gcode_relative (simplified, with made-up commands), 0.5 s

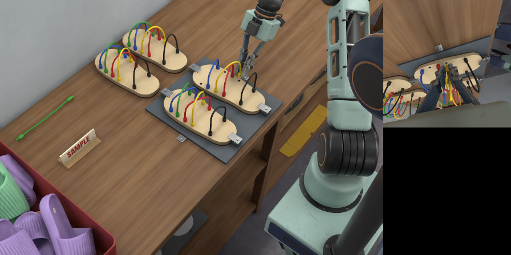R 469 -261 75, 0 45 -89, -100 3 1, 11. Base. Camera -82 661 1191, 38 -46 -80, -77 -64 0

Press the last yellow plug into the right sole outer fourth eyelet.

G91 G1 X-0.1 Y2.1 Z-5.7 A0.7 B-0.1 C0.5 S0.0
